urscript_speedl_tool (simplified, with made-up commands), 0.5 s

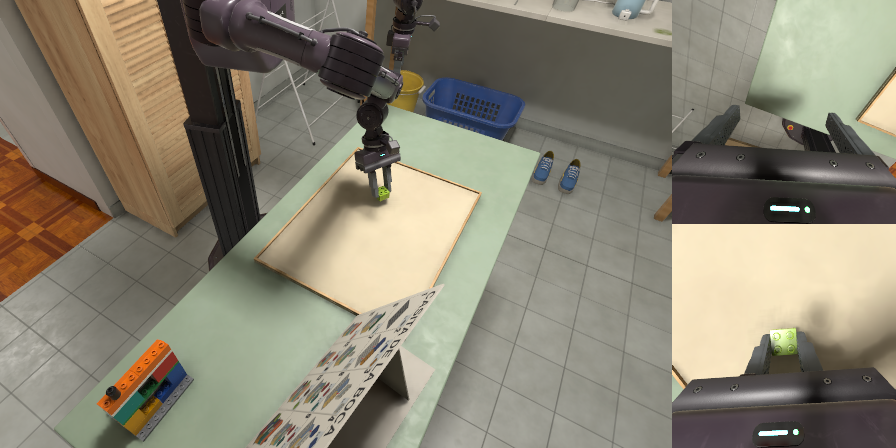R 132 746 809, 17 94 -30, -86 -1 -51, 31. L 204 618 1230, 0 100 0, -22 0 -97, 110. Base. Camera 795, 1 74 68, 100 -1 0

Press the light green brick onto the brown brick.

right: speedl(in_tool([0.060, 0.218, -0.020, 0.04, 0.00, -0.11]), a=5)
right: rq_move(255)
left: speedl(in_tool([0.000, 0.001, 0.000, 0.00, 0.00, 0.00]), a=5)
left: rq_move(0)
set_base([0.000, 0.000, 0.000])
